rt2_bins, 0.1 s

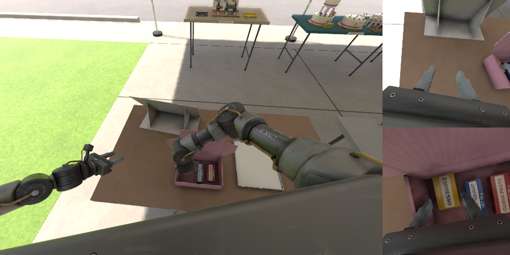R 414 -47 840, 33 -9 -94, -26 -97 0, 64. L 469 296 979, 61 -43 -66, -57 -82 0, 48. Base. Head -10 54. Camera 122 -12 1614, 58 -10 -81, -17 -98 0

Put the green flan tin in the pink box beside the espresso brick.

0 122 119 142 128 128 128 107 128 128 128 128 128 128 144 128 128 128 128 128
